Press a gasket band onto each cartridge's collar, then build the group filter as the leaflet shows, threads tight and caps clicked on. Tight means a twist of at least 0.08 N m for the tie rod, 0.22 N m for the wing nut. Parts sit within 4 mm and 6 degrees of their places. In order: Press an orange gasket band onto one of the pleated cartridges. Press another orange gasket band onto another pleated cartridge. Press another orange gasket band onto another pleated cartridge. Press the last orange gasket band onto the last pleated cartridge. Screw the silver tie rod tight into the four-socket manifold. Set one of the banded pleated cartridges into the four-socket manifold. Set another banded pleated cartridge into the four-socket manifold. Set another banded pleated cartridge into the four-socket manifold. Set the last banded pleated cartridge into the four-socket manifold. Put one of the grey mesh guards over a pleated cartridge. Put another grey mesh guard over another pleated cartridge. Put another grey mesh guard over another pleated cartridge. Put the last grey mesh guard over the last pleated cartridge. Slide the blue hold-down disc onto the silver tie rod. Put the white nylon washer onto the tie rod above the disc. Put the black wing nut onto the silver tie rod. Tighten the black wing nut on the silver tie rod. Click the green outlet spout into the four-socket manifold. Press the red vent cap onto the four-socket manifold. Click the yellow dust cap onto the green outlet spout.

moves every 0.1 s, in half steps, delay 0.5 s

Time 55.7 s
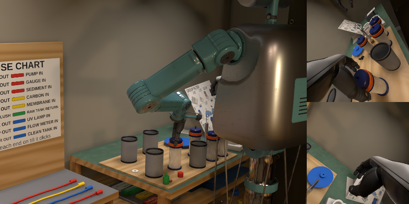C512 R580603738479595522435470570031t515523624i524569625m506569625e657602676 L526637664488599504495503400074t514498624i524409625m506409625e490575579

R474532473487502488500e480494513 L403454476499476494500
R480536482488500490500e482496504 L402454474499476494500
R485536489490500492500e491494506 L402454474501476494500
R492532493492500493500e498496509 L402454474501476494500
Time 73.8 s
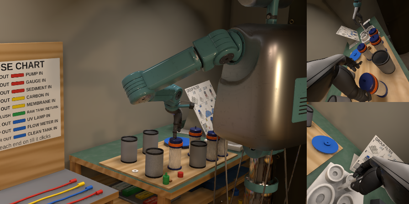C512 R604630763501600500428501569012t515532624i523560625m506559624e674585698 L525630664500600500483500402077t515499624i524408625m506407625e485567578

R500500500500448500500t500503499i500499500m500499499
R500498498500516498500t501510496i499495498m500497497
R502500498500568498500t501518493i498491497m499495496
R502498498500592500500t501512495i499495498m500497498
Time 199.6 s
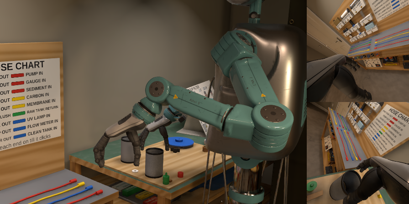C512 R502642642500600500400500504088t515495624i524598626m507598625e592600672 L476604500500600499600500507077t515499624i524407626m507407626e565569470

Rt500512500i500489500m500488500
Rt500510500i500490500m500489500
Rt500504500i500499500m500499500
Rt500507500i499499500m500499499
Rt500511500i499497500m500498499
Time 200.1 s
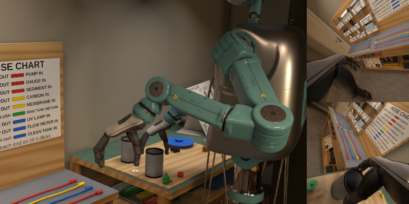C512 R502645642500600500400500504085t515497625i524597626m507597625e593601672 L476604500500600499600500507077t515499624i524407626m507407626e565569470

Rt500510500
Rt501511500i500493500m500493500
hold
hold
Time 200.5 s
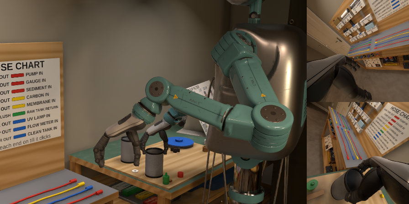C512 R502645642500600500400500504071t515504624i524590626m507590626e593601672 L476604500500600499600500507077t515499624i524407626m507407626e565569470

hold
R500472500500502500500
R500444502500504500500e488492513
R502414508500508500500
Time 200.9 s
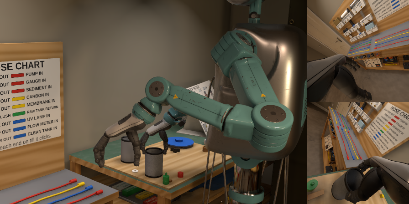C512 R502645642500600500400500504069t515505624i524589625m507589625e593601672 L476604500500600499600500507077t515499624i524407626m507407626e565569470

R503398516500512500500
R509392531500514500500
R514396546500514500500
R520408563500514498500
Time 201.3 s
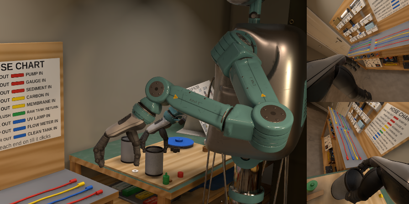C512 R502641642500600500400500505069t515505624i524589625m507589625e593600672 L476604500500600499600500507077t515499624i524407626m507407626e565569470

R526422580500514498500
R529440594500514500500
R530458602500514500500
R534474607500514498500
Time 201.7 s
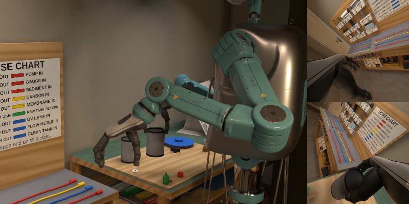C512 R503623646499600500401499513069t515505624i524589625m507589625e589598675 L476604500500600499600500507077t515499624i524407626m507407626e565569470

R534484609502514498500
R537492611502514500500
R538494610500514500500
R542494608500514500500
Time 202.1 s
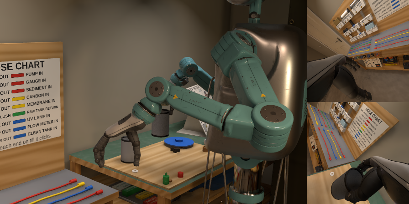C512 R508607661499600500403499522069t515505624i524589625m507589625e590594684 L476604500500600500600500507077t515499624i524407626m507407626e565569470

R546494607502514500500
R549494604502514500500
R553494603500516500500
R557494600500516500500
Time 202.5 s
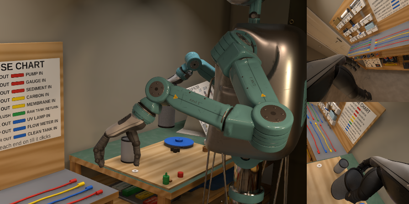C512 R516603687500600500406500533069t515505624i524589625m507589625e601588693 L476604500500600500600500507077t515499624i524407626m507407626e565569470

R562494597502514500500
R566494594502516500500
R569494591502518500500
R575496588500518500500
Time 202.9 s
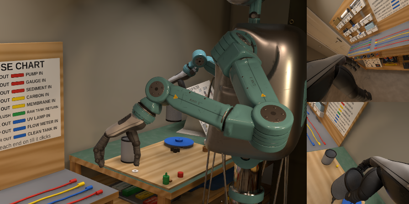C512 R525601706500600500409500541069t515505624i524589625m507589625e614582700 L476604500500600500600500507077t515499624i524407626m507407626e565569470

R578496585500516500500
R583494582502516498500
R585494578502518498500
R588494573500518498500
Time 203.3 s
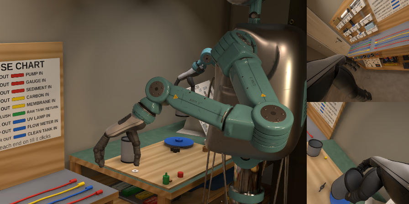C512 R540600729500600500415500553069t515505624i524589625m507589625e626575702 L476604500500600500600500507077t515499624i524407626m507407626e565569470

R591496570500518500500
R593496570502516500500
R593496570502516498500
R593494570500518498500
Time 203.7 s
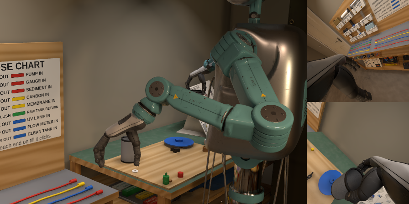C512 R556599747500600500422500562069t515505624i524589625m507589625e635573700 L476604500500600500600500507077t515499624i524407626m507407626e565569470

R591494568500518498500
R586494565502516500500
R578496559502514500500
R556506541502512498500
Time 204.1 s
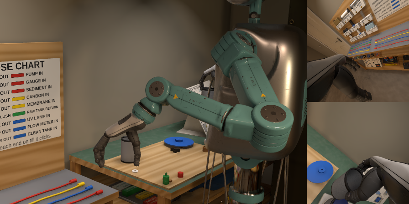C512 R575598762499600500430499571069t515505624i524589625m507589625e641572697 L476604500500600500600500507077t515499624i524407626m507407626e565569470

R529514522502508498500
R510512508
R502506502
hold
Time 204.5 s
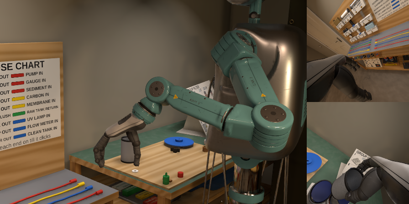C512 R594597775499600500439500579069t515505624i524589625m507589625e643570697 L476604500500600500600500507077t515499624i524407626m507407626e565569470

hold
hold
hold
hold
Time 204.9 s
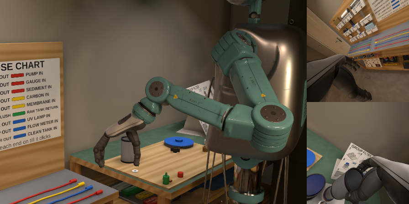C512 R600599780500600500443500582069t515505624i524589625m507589625e643569698 L476604500500600499600500507077t515499624i524407626m507407626e565569470

R502514500
R502530498
R502542498
R500548498
R500566500
R500586500
R500594500
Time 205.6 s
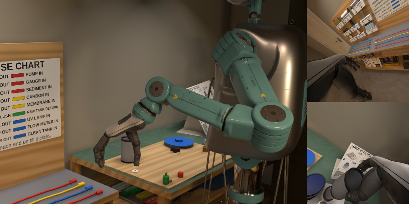C512 R600599780500600501443500582069t515505624i524589625m507589625e643570697 L476604500500600499600500507077t515499624i524407626m507407626e565569470

R500588500
R500566500
R500546500t499511500
R500522500
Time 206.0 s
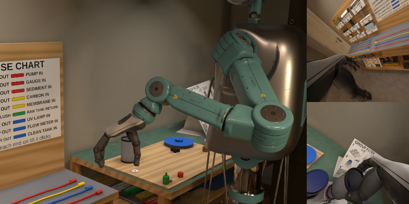C512 R600608779500600501443500582069t515505624i524589625m507589625e642573695 L476604500500600499600500507077t515499624i524407626m507407626e565569470

hold
hold
hold
Rt500506500i500497500m500497500
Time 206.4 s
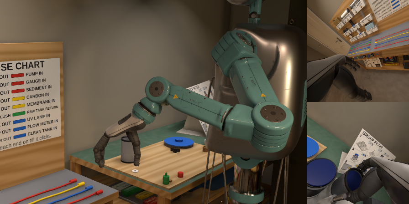C512 R600628779500600500443500582069t515505624i524589625m507589625e638578693 L476604500500600499600500507077t515499624i524407626m507407626e565569470

Rt500501500i500501500m500500501
Rt500499500m500501500
Rt500498500i500502500m500502500
Rt500498500i500502500m500502499
Rt500497500i500503500m500503500
Rt500494500i500506500m500506500
R500494500m500505500
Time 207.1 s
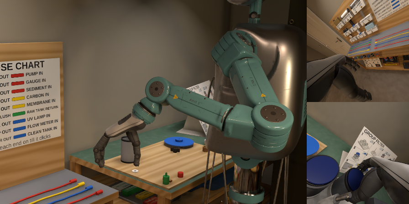C512 R600631779500600501443499582071t514504624i524590625m507590626e637579693 L476604500500600499600500507077t515499624i524407626m507407626e565569470

R500472502
R500446502500498500500t501499500
R500418500500494500500
R497404497500492500500
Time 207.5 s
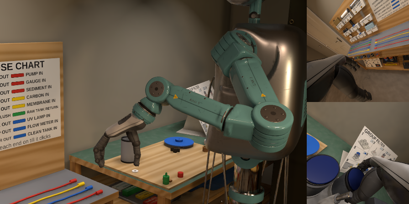C512 R600631779500600500443500582076t514501624i524593625m507593625e637579693 L476604500500600499600500507077t515499624i524407626m507407626e565569470

R485420487500492500500
R466446475500492500500t500499500i499501500m500501500
R443474455498492500500
R422492441498490500500t500499500
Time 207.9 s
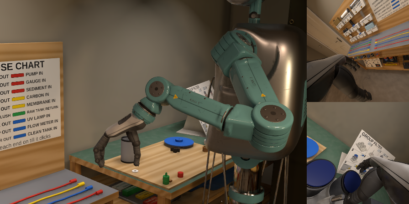C512 R600624779500600501442500581085t515497624i524597625m507597625e639578693 L476604500500600499600500507077t515499624i524407626m507407626e565569470

R411500431500488500500e498514490
R409500430500488500500
R409502430498490500500
R409500430498490502500
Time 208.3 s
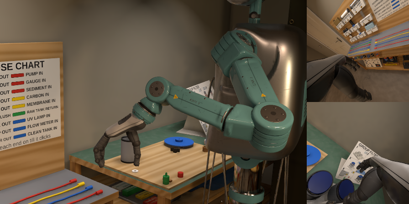C512 R597610777500600501438499578085t515497624i524597625m507597625e642574694 L476604500500600499600500507077t515499624i524407626m507407626e565569470

R409500430498488502500
R409500430498488500500
R409500432500488500500
R409500432500490500500
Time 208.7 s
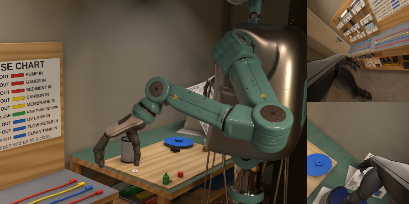C512 R580608764501600501432500573087t515496624i523598625m507598625e641576693 L476604500500600499600500508077t515499624i524407626m507407626e565569470

R409500430498490502500
R409500430498488502500
R409500430500488500500
R409500432500490500500
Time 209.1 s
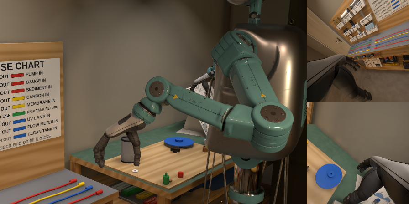C512 R558608747501600501426500567087t515496624i523598625m507598625e636579694 L476604500500600499600500508077t515499624i524407626m507407626e565569470

R409500430500490502500
R409500430498488502500
R409500430498488500500
R409500430500488500500
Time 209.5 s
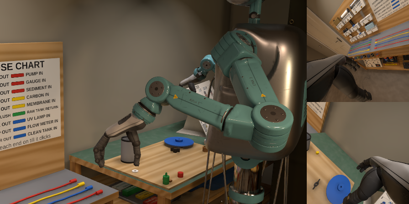C512 R539609733500600501421500561087t515496624i523598625m507598625e626581697 L476604500500600499600500508077t515499624i524407626m507407626e565569470

R409500430500490500500
R411500429498490500500
R409498430498488502500
R409500430500488502500
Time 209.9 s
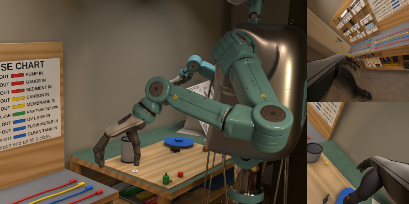C512 R520608718500600500416500555087t515496624i523598625m507598625e610585697 L476604500500600499600500508077t515499624i524407626m507407626e565569470

R409500432500490502500
R411500431500490500500
R418504436500490500500
R430514444500490502500
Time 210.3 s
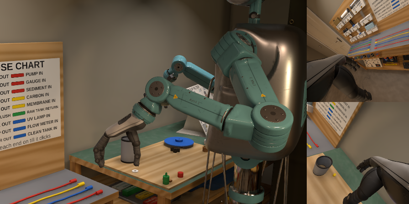C512 R501609703501600500412501548087t515496624i523598625m507598625e591588692 L476604500500600499600500507077t515499624i524407626m507407626e565569470

R455540465500492502500
R478570482500492502500
R493594495500490502500
R500604500498490500500
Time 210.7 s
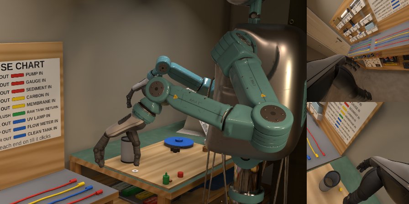C512 R482609689501600500409501541087t515496624i523598625m507598625e574586685 L476604500500600499600500508077t515499624i524407626m507407626e565569470

R502590502498492500500
R502566500500494502500
R500534500
hold
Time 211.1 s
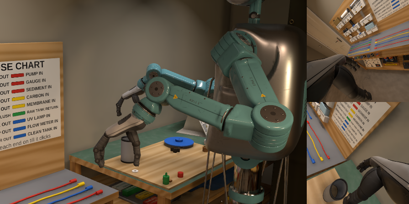C512 R474616683501600500407500536087t515496624i523598625m507598625e567586679 L476604500500600499600500507077t515499624i524407626m507407626e565569470

hold
hold
hold
R502518502
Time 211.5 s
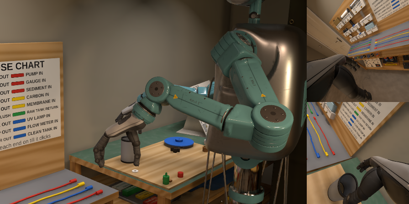C512 R473634682500600500405500531087t515496624i523598625m507598625e569590676 L476604500500600499600500507077t515499624i524407626m507407626e565569470

R502536502
R502544500
R500538498
R500524498
hold
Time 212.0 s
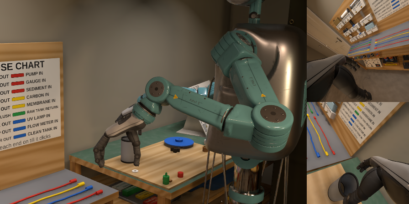C512 R473636682500600500405500530087t515496624i523598625m507598625e570590676 L476604500500600499600500507077t515499624i524407626m507407626e565569470

hold
Rt500504500i500496500m500497500
Rt500509500i500491500m500491500
Rt500512500i500487500m500488500
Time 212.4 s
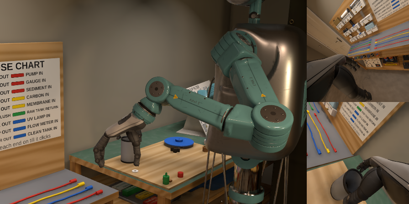C512 R474644682500600500405500530087t515496624i523598625m507598625e570591674 L476604500500600499600500507077t515499624i524407626m507407626e565569470

Rt500503500i500498500m500498500
Rt500507500i500497500m500498500
Rt500511501i500496501m500497500
hold
Rt501511500i500493500m500494499
